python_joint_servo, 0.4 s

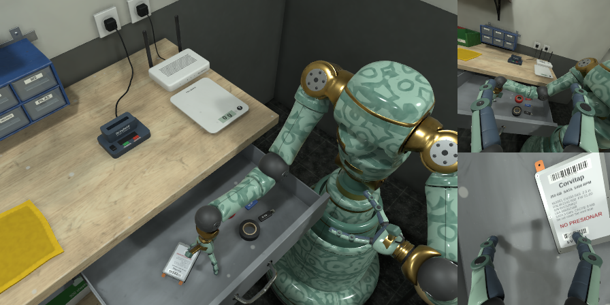R joints 42 -1 0 67 4 -86 84, 525 -143 20, 25 9 -97, 12 -99 -6, 83, tips 0 -48 96, 0 50 95. L joints 49 34 2 112 -58 84 -108, 364 116 412, -4 -100 -7, -98 2 21, 83, tips 0 50 96, 0 -49 97. Torso joints 260. Camera 776 216 1021, -44 -46 -77, -72 69 0
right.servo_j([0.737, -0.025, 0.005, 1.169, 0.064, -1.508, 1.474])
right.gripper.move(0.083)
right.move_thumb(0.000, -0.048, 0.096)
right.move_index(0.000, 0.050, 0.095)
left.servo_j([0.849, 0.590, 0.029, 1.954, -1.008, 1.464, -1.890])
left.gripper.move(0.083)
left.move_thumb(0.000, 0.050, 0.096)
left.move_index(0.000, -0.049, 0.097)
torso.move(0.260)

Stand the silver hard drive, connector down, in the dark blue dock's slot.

right.servo_j([0.703, -0.064, -0.023, 1.240, 0.032, -1.818, 1.517])
right.gripper.move(0.071)
right.move_thumb(0.000, -0.048, 0.097)
right.move_index(0.000, 0.043, 0.098)
